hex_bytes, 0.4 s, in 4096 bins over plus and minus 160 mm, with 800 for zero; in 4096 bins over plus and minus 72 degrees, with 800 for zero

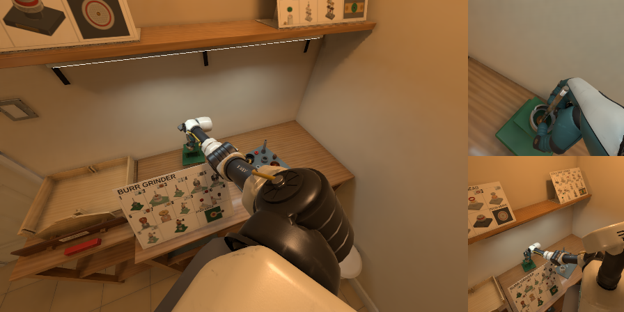R -264 648 667, -29 95 -15, -46 0 89, 21, tips 17 22 107, 17 72 108, 6 44 72, -10 40 63, -21 39 57. Base. Head -55 49. Camera 772, 0 75 66, 100 0 0

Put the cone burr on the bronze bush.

83380075C800800800C818008008008008008008007FF80C8017FF81B7FE802812800800800800800
